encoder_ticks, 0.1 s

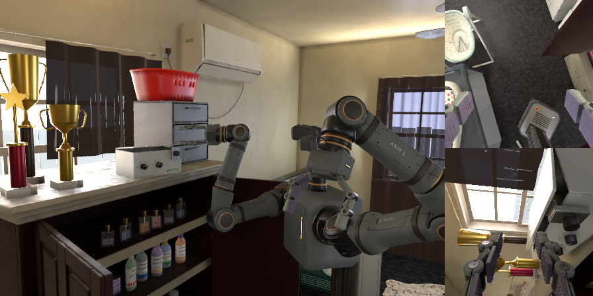R joints 74 -14 127 -38 -108 70, 487 -271 670, 92 -38 -5, -7 -5 -100, 43. L joints 48 121 107 115 -108 -142, 304 464 554, 39 19 -90, 48 -88 2, 106. Torso joints 940. Camera 604 1057 762, -20 -97 -11, -98 20 1
2891,1892,3491,1619,821,2845,43,2596,3424,3261,3352,818,434,106,940

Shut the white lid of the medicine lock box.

2885,1891,3495,1619,823,2845,43,2602,3411,3268,3343,811,441,106,937
